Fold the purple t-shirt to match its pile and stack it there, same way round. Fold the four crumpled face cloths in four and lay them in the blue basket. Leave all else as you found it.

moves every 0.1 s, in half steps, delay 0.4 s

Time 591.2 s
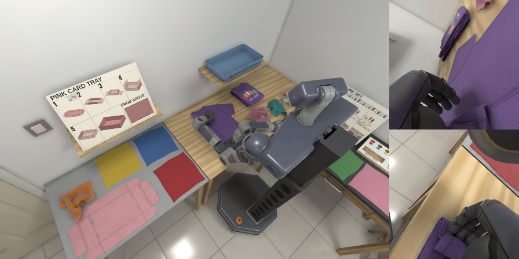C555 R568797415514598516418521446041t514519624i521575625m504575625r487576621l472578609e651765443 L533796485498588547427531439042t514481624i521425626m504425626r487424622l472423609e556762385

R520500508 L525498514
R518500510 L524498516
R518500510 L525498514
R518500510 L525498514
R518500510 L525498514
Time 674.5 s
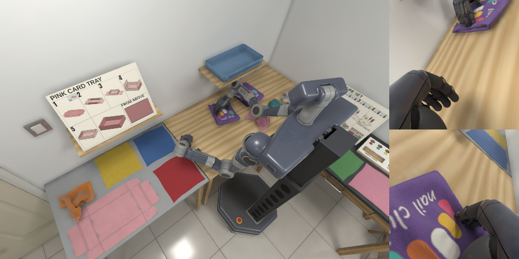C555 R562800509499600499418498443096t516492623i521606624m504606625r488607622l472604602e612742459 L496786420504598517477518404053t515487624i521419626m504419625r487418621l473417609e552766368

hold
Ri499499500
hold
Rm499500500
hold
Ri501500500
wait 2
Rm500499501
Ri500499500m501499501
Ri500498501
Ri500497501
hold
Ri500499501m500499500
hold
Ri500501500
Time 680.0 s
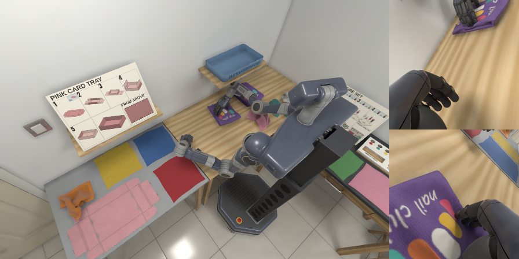C555 R562800509499600499431498427096t516492623i521606624m504606625r488607622l472604602e613736466 L496786420504598517477518404053t515487624i521419626m504419625r487418621l473417609e552766368

Rm500500501
hold
hold
R501488496503502506500t499501500
R504478496504504510500i500499500m501501500
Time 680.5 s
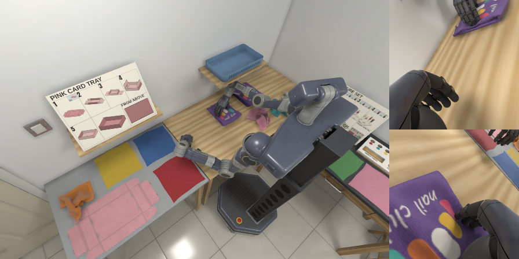C555 R562800509499600498440498420096t516492623i521606624m504606625r488607622l472604602e613730471 L496786420504598517477518404053t515487624i521419626m504419625r487418621l473417609e552766368

R506472494506506511500t499499500
R506470494506506511500t500496500i500501500m500501500e492530463
R506472494506506511500
R508474494504508510500t500499500i500499501m499498500r500498500l500499501
R520480492500516508500
R533486490499526507500t500503501i500496502m500496500r500496500l501498501
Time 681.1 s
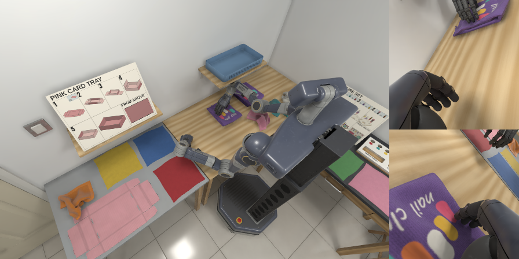C555 R562795508492600502437496422096t515492623i521604624m505606626r488607622l472604602e612739461 L496786420504598517477518404053t515487624i521419626m504419625r487418621l473417609e552766368

R538490487496530507500i500497501
R538490487494530506500t500503501i500497501m500497500r500497500l500498501
R537490489494528506500t500505501m500501499r500498500
R537490489496530504500t500509502i500496501m500500499r500497500l500497502
R538492487496530504500t500502500i500498500m500496500l501500500
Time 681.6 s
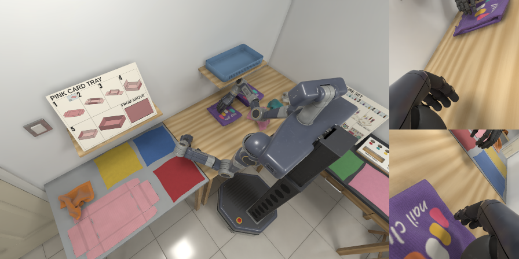C555 R567790507484599506426492433096t515490624i521603625m504604626r488604622l472602603e613748451 L496786420504598517477518404053t515487624i521419626m504419625r487418621l473417609e552766368

R538490487496530507500t500501499i500498499m500494500r500496500l500499501
R538490487496530507500i500498499l500497501e510518465
R538490487494528506500t500502500i500499500m500499500r500496500l500496502
R538490487494528506500t500502500i500498500m500497500l500499501
R538492487496530504500t500504500i500498500m500498500r500496500l500497502
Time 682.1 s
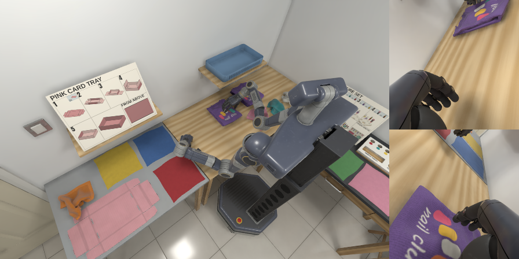C555 R578787503480598507410484460087t515497625i521598626m504599625r488599622l472600605e617756441 L496786420504598517477518404053t515487624i521419626m504419625r487418621l473417609e552766368

R535492487496530504500t500508501i500495501m500497501
R535490487496530507500t500504500i500496500m500495500r500496500l500496502
R538490487496530507500
R537490489496526504500
R523494492497516503500t500501500i500501500e510506482
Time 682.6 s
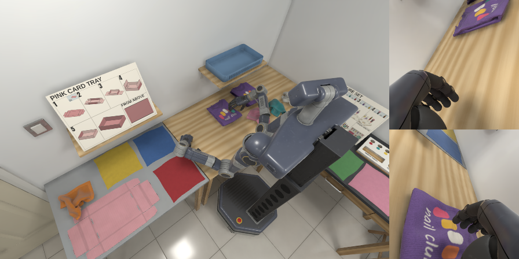C555 R588784500477597509403478487079t515501625i521595626m504595625r488594622l472595607e622761430 L496786420504598517477518404053t515487624i521419626m504419625r487418621l473417609e552766368

Rt500507500i500498500m500498500
Rt500501500i501500500m500499500
Rt500504500i500497500m500498500
Rt500496500i500500499m500501501
Rm500501501
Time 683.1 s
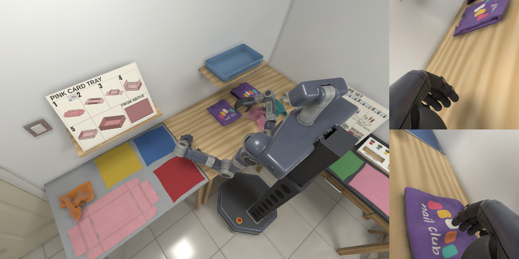C555 R595783498475596511404474506073t515504625i521592626m504591625r488591622l472592608e627764423 L496786420504598517477518404053t515487624i521419626m504419625r487418621l473417609e552766368

R500498497i500501500m500501500
R497498494 B501499498
R493500493500498500500 B502499495
R490500490500496500500 B503498493
R486500486500496500500 B504497491
R483498483500496500500 B505496489
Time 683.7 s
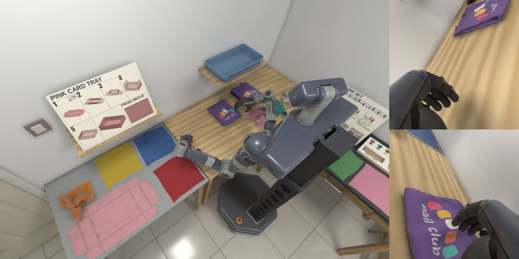C555 R594782497475596511404474506072t515504625i521591625m504591625r488591622l472592608e627764423 L496786421504598517477518404053t515487624i521419626m504419625r487418621l473417609e552766368

R480498480500494500500 B506496487
R476500476500494500500 B506495485
R472500475500494500500 B507495483
R472500472501492501500 B508494481
R469500469500492503500 B508494480
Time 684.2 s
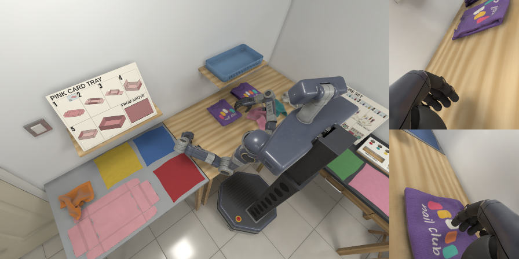C555 R594782498475596510403475506072t515503625i521591626m504591625r488591622l472592608e630765424 L498786428505598517473518405053t515487624i521419626m504419625r487418621l473417609e552766374

R466500469499492501500e504502484 B509493479
R465498467500492500500e501500484 B509493478
R462498465500490500500 B509493477
R463500463500490500500 B509493477
R463498463500492500500 B510493477
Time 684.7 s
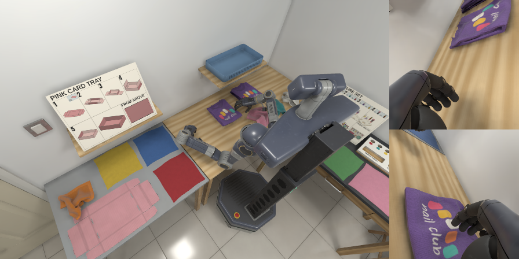C555 R594783498475596511404474506072t515503625i521591626m504591625r488591622l472592608e637766424 L503786445506598517466518408053t515487624i521419626m504419625r487418621l473417609e553766385

R462498465500490500500 B510492477
R463500466500490500500 B510492477
R466500466499492501500 B510493477
R466498466500492503500e506502489 B509494478
R465498467501492501500 B508493479
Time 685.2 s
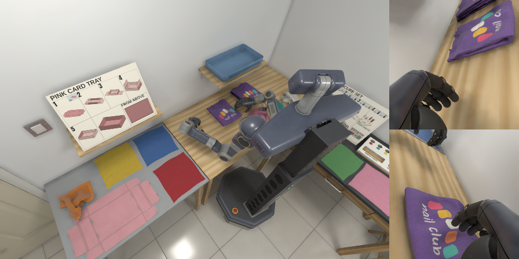C555 R594782498475596511403475506072t515503625i521591626m504591625r488591622l472592608e645767425 L509786460508598516459518411053t515487624i521419626m504419625r487418621l473417609e554766398

R466498469500492500500 B508493480
R472498472500492500500 B508494481
R475500475500492500500 B507495483
R476500476500494500500 B506496485
R479500479500496500500 B506496487
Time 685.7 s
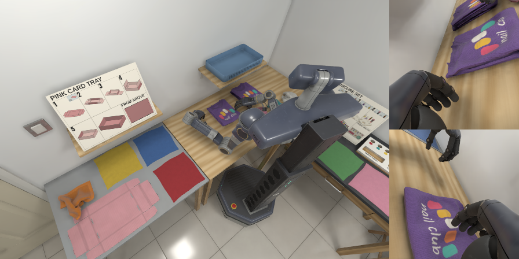C555 R595782498475596511404474506072t515503625i521591626m504591625r488591622l472592608e652768426 L517786475509598515451518414053t515487624i521419626m504419625r487418621l473417609e557767409

R484498482500496500500 B505496489
R487498484 B504497491
R492500489501498501500 B503498493
R493500493501498501500 B502499496
B501500498
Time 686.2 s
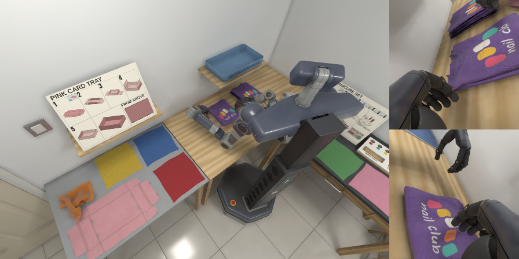C555 R595783498475596511403475506072t515503625i521591626m504591625r488591622l472592608e656768427 L523786485510598515447518417053t515487624i521419626m504419625r487418621l473417609e559767417

R500498497
hold
hold
hold
R501502499497506500500t500499500r499498500l500499500 L521498490501490499500t500499500r500501500l500501500
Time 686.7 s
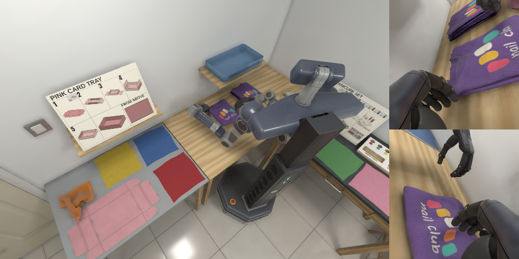C555 R595783498475596511404474507072t515503625i521591626m504591625r488591622l472592608e657768428 L525786488510598515445518418053t515487624i521419626m504419625r487418621l473417609e560767420

R501506499494514500500t500504500i500498500m500499500r499496500l500498501 L540498477501478496500
R503506497493516501500t500501500i500497500m500497500r500497500 L548498472501474496500t500495500i500503500m500502500
R506506497494516503500t500503500i500496500m500495500r500496500l500499500 L548498475501474496500t500499500i500501500m500501500r500501500
R504506499494516503500t500503500i500496500r500498500 L547498476503474494500t500495500i500503500m500502500r500501500
R501508499493516501500i500499500m500499500r500497500l500497500 L547500476501474493500t500501500i500501500m500501500l500501500
R501508499493516501500t500501500i500497500m500497500r500498500 L545500475501476493500r500501500
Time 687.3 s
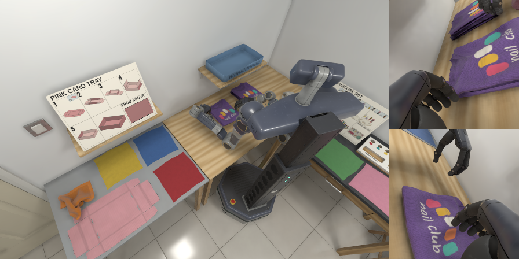C555 R595784498476597509405474515069t515505625i521589625m504590625r487588622l473589609e660769427 L531786484510598517457519412051t515486624i521420626m504420625r488419621l473418609e567769411

R501506499493516501500t500503500i500496500m500496500r500496500l500497500 L545498475501476496500t500501500r500501500
R501506499494516500500 L547498476501476496500r500501500
R501506499494516500500i500496500m500496500r500496500l500497500 L545498475503474494500m500501500r500501500l500501500
R501506499493514501500t500503500r500498500 L547500473503474494500r500501500
R501506499494514503500t500503500i500497500m500497500r500498500l500498500 L545500477501476496500t500499500i500501500r500501500
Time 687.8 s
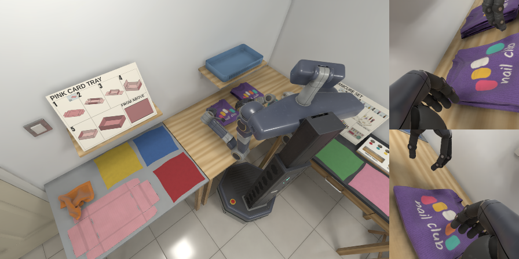C555 R595786498475597507408474531062t515508625i521584625m504584625r487584622l473586609e668769426 L544786478511597521480522404048t515484624i521422626m504422625r488420621l473419609e580769392

R501508499496514501500t500503500 L535504490500478497500
R501508499496514501500r500498500l500499500 L528508503500482497500r500501500l500501500
R497508497497512503500t500506499i500496499m500498499 L523512508501484499500
R497508497497512503500t500501500i500499500m500499500r500498500l500498500 L521512510501482499500t500499500i500501500m500501500
R499508499497512503500t500505499i500497500m500498500 L523512508500482497500
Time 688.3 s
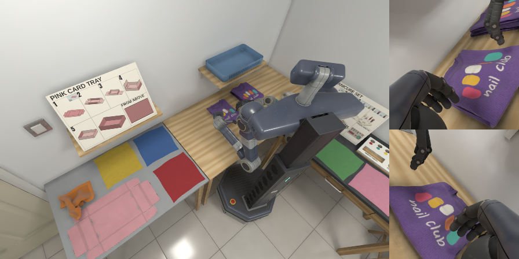C555 R596788498475597505414476544053t515512625i521580625m504580625r487581622l473582609e674770427 L554786473510597524502524403047t515484624i521422626m504422625r488422621l473420609e590762373

R499508499499512501500t500501500i500500501r500498500l500498500 L523512508501484499500r500501500
R500508497499512501500t500504500i500498500m500499500r500499500 L523512508501484499500
R500508497497512503500t500499500i500499500r500498500l500499500 L523512508501482499500l500501500
R500508500497512503500t499500500m500499500r500499500l500499500 L524512507499482499500
R499506499497512503500 L521510507500484500500
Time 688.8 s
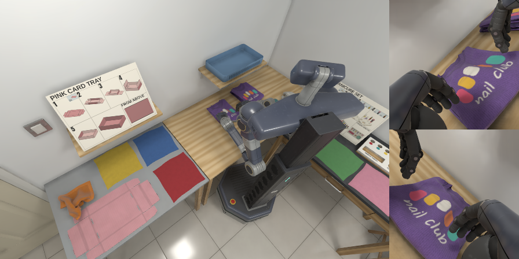C555 R595790498474596505421476556045t515517624i521577625m504577625r487578622l473580609e680769428 L561790476507596526520524405045t515483624i521424626m504423625r488422622l473420609e593759368

R500504497 L513504504501490499500
R500502497500502500500
L501500499
hold
hold
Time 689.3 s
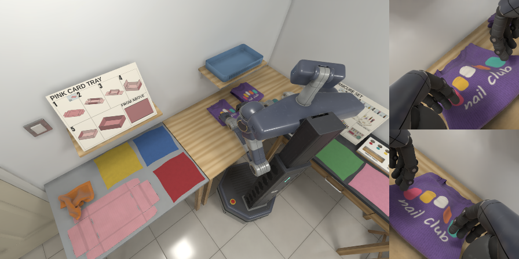C555 R595792498472596505427475564044t515517624i521576625m504576625r487577622l473579609e685769429 L566792478505596527534524409044t515483624i521424626m504423625r488423622l473421609e599756368

hold
R501502499 L500502500
R501508499 L500508500
R501512499 L499512499501500501500
R501512499 L499512499
R500514497e514498508 L500514500
R500516497 L500516500
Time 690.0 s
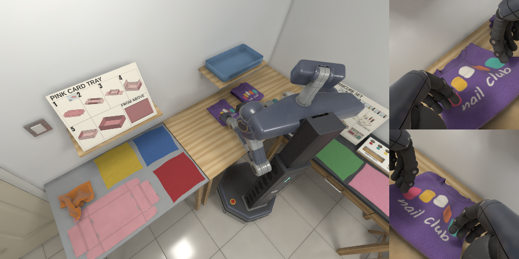C555 R595793498473596505427476564044t515517624i521576625m504576625r487577622l473579609e685769429 L566793478505596527534524409044t515483624i521424626m504423625r488423622l473421609e599756368

R501514499501500501500 L499516499
R501514499 L499514499
R500512497 L500510500503500500500
R499508499r500497500l500497500 L501508499i500501500r500503500l500503500
R500504500501500501500t501505500i500497500m500499500r500494500l500494500 L500506500501500501500t500495500i500503500m500502500r500506500l500506500
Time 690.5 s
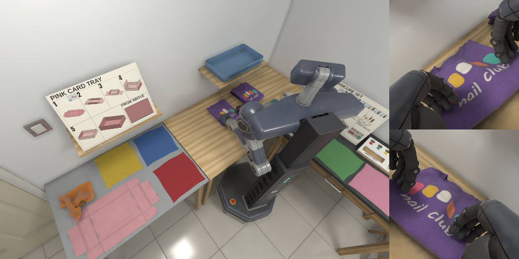C555 R595797497472596505427476564044t515517624i521576625m504576625r487577622l473579609e688768431 L566797479504596528534525409044t515483624i521424626m504423625r488423622l473421609e598756367

R499502501503500503500t500503500m500497500r500497500l500498500 L499502501503500503500t500497500i500504500m500504500r500503500l500503500
R497500500504500504500t501503500m500499500r500496500l500496500 L499500501504500501500t500496500i500502500m500501500r500505500l500504500
R497500500504500504500t501508499i500495499m500497500r500496500l500496500 L500500500507500501500t500492498i500505499m500503499r500504500l500504500
R497500500504500504500t501514497i500493498m500496499 L500500500t501486497i500508498m500504499r500505500
R497500500504500504500t501512498i500493499r500497500l500497500 L499500501506500503500i500507499l500503500
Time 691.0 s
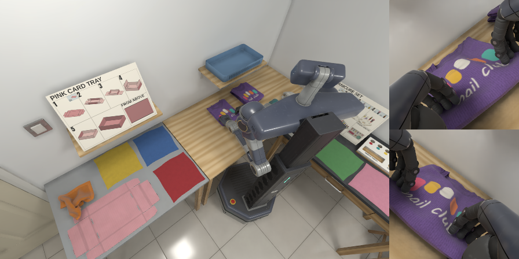C555 R594800498471595507428474564040t515520624i521574625m504575625r487573622l473574609e690768431 L566800479503595530534527410039t515480624i521426626m504425625r488427622l473426609e598756367

R499500501504500504500t500512497i500493499m500495499r500497500l500497500 L500498503506500503500t501488498i500507499m500505500r500503500l500502500
R500500500506500506500t500509498i500494499m500495499r500497500l500497500 L501500501507500501500t500491498i500506499m500505499r500503500l500503500
R499500499506500506500i500494499m500495500r500496500l500497500 L500500500507500501500m500505499r500503500l500504500
R497500500506500506500t500505499i500495499m500496500l500497500 L500500500507500504500t500495499i500505499m500504499r500504500l500505500
R499500501504500507500t500505499i500495500m500496500r500497500l500496500 L499500501508500503500t500496499m500503500r500504500
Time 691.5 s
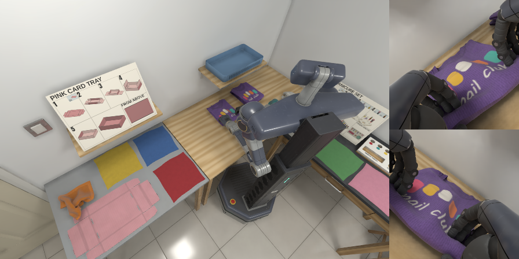C555 R594800498468594510429469563022t516532622i521567624m504571624r488568622l472570609e692767432 L566800480502594534533532411021t516467622i521434624m504430624r488432622l472430609e597756366

R500500500506500508500t500505499r500497500l500496500 L499500501510500504500t500496499i500505499m500503500l500503500
R500500500508500508500t500505499i500495500m500497500r500497500 L499500501510500504500t500495499m500503500r500503500l500502500
R499500501508500508500t500506499i500494499m500496500r500496500l500497500 L500502500510500504500i499505499m500503500l500502500
R497500500508500511500 L500502500513500504500t500495499r500502500l500502500
R499502499508500511500t500507498i500494498m500496499r500497500l500497500 L500502500516500504500t500495499i500506499m500503500r500502500l500502500
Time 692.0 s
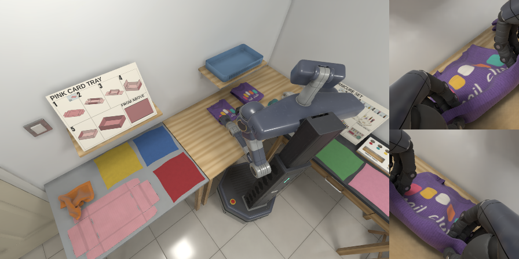C555 R593800499462591515431462561009t516539621i521561624m504565624r488564622l472565609e695766432 L565800481500591541533539414008t516461621i521439624m504436624r488437622l472436609e596755363

R500502500511500511500t500508498i500493498m500496499r500497500l500497500 L500502500517500506500t500494498m500503499r500502500l500502500
R499502499513500513500 L500500500516500507500i500507498m500503499r500502500l500502500
R499500499i499492498l500498500 L499500499510500504500t500493498m500503499r500503500l500502500
R500500500503500503500m500496499r500498500l500498500 L500500500504500501500
Rt500506498i499492498 Lm500503499
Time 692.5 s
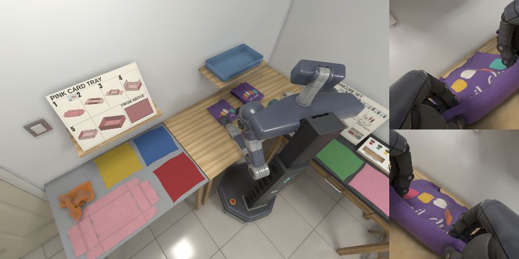C555 R592800500454586522435450557005t517541622i521560625m504562625r488559622l472561609e699765432 L565800482496586552530550419006t516460621i521440624m504438625r488440622l472439609e592754360

Rt500507498r500498500 Li500508498
Rt500509497i500491497m500496499l500499500 Lm500503499
Ri500490497 Lt500493498l500501500
Rm500495499r500498500 Lt500492497m501504499r500502500
Rt500510496m500495498l501499500
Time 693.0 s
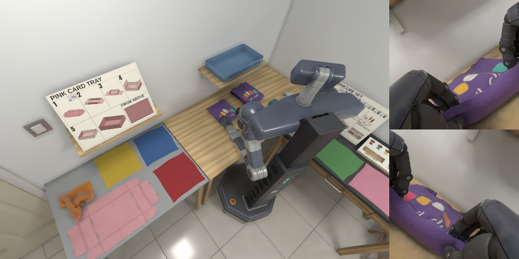C555 R592800500449582526438444555004t517541622i521560625m504560625r487556622l472557609e700765432 L565800482493582557529556422005t516459622i521440625m504439624r488442622l472441609e591754359

Li499508497
Ri499490497l500499500 Ll500501500
Rl500499500
hold
Rt500511496
Rr500499499
Ri500489496m501495498
hold
Rr500499500
Rm500495498
hold
hold
R499500499 L499502499
hold
R499500499
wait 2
R494484506503500506500 L496484504506500503500
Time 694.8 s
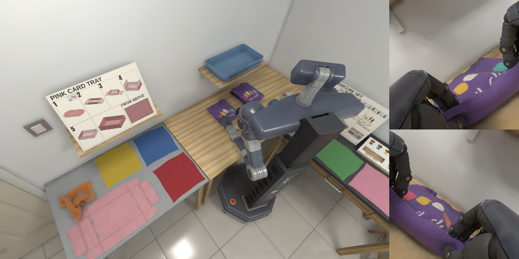C555 R592800500449582526438444555004t517541622i521559626m504559625r487554622l472555609e700765432 L565800482493582557529556422004t517459622i521440625m505440625r487444622l472443609e591754359

R492468511507500510500 L490468510510500504500
R490462513510500510500 L490462513513500504500
R492462514510500510500 L490462513514500506500
R492462514508500511500 L492464511514500506500
R492462514508500511500 L492462511513500504500
R490462513510500510500 L489462511513500504500
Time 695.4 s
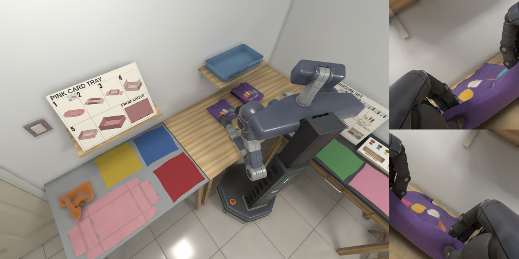C555 R590794502445578530441438552003t517541622i521559626m504559625r487553622l472555609e699765433 L563794485491577563527562427004t517459622i521440625m505440625r488444622l472443609e589754359

R490462513511500511500 L489462511514500506500
R489464517510500513500 L489464514516500504500
R486466520510500513500 L487464518517500506500
R486466520511500511500 L486466520516500507500
R486466520513502513500 L486466520514500506500
